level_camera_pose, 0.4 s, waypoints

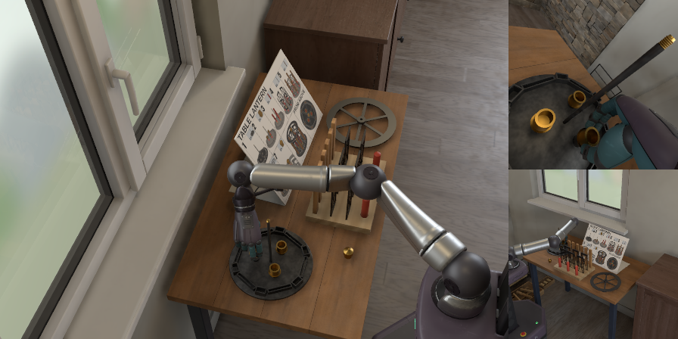R -83 1570 1014, 0 100 0, 11 0 -99, 23, tips 15 26 124, 24 63 125, 6 64 125, -10 43 56, -22 42 51. Base. Camera 1631, -4 77 64, 100 5 0
R479893504500600500511500401023t500500500i500500500m500500500r500500500l500500500 B500500500

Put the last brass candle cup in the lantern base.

R479894504500600500507500400008t502514497i498491498m499494498
